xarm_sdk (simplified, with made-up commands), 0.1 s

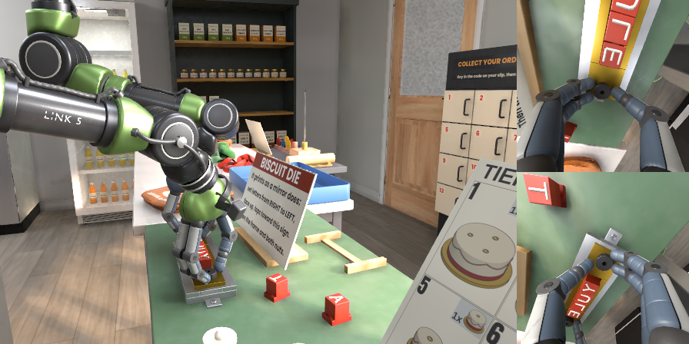R 331 -24 46, 0 0 -100, -73 -68 0, 24, tips 0 -22 146, 12 19 147, -12 20 146. L 298 150 46, 0 0 -100, -95 -30 0, 24, tips 0 21 146, 12 -20 146, -12 -20 146. Base. Camera 344 -605 328, 12 97 -21, 99 -13 -2
right.set_servo_cartesian([331.5, -23.7, 46.0, -179.9, 0.1, -46.9])
right.set_gripper_position(163)
right.move_thumb(0.0, -21.7, 145.7)
right.move_index(11.5, 18.9, 146.9)
right.move_middle(-11.5, 20.1, 146.3)
left.set_servo_cartesian([297.7, 150.0, 45.7, 179.9, -0.2, -72.6])
left.set_gripper_position(160)
left.move_thumb(0.0, 20.8, 145.8)
left.move_index(11.5, -19.9, 146.2)
left.move_middle(-11.5, -20.0, 146.1)
base.move(0.0, 0.0, 0.0)

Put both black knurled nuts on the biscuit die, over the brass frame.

right.set_servo_cartesian([331.3, -23.4, 45.6, -180.0, 0.1, -44.9])
right.set_gripper_position(168)
right.move_thumb(0.0, -21.3, 145.6)
right.move_index(11.5, 20.9, 146.9)
right.move_middle(-11.5, 19.6, 145.3)
left.set_servo_cartesian([297.5, 150.3, 45.3, 179.9, -0.2, -70.6])
left.set_gripper_position(170)
left.move_thumb(0.0, 21.6, 145.7)
left.move_index(11.5, -20.5, 146.2)
left.move_middle(-11.5, -20.6, 146.1)
base.move(0.2, 0.0, 0.0)
